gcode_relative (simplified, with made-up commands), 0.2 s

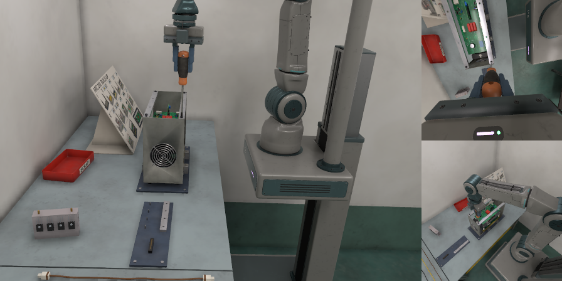R 411 111 406, 0 0 -100, -99 11 0, 31. Base. Camera 388 1250 639, -6 -92 -38, -100 4 6

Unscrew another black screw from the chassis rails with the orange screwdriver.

G91 G1 X-0.1 Y-0.2 Z-0.9 A-0.1 B-0.1 C6.8 S21.7
